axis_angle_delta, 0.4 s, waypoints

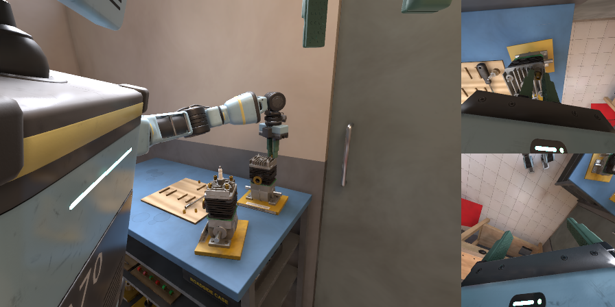R 358 -75 533, 0 0 -100, 0 100 0, 110. L 513 578 213, -1 0 -100, 50 -87 -1, 17. Base. Camera 236 -255 489, 12 95 -30, 99 -14 -4

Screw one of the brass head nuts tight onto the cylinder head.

right rotation: 0.33 -0.94 0.05 0.1
left position: 0.0 0.0 0.0; rotation: 0.00 0.00 1.00 49.3
